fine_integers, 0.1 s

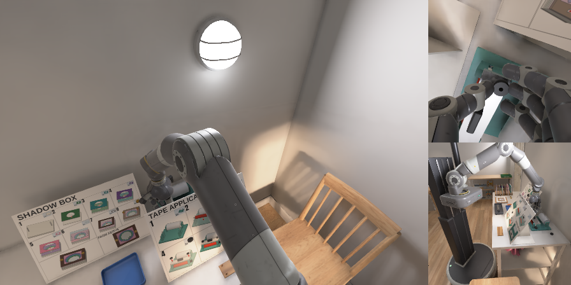R 582 373 96, -1 0 -100, 66 75 0, 19, tips 0 -20 176, 30 12 175, 0 22 178, -30 13 175. Base. Camera 25 155 937, 77 -1 -64, -1 -100 0
58244,37327,9591,-11082,-29329,-31,1946,0,-2039,17563,3034,1206,17537,0,2237,17775,-3034,1263,17541,0,0,0

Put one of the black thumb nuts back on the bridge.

58255,37445,9473,-17964,-25704,-51,443,0,-1011,17212,3034,1268,17529,0,819,17273,-3034,1341,17550,12,3,-4
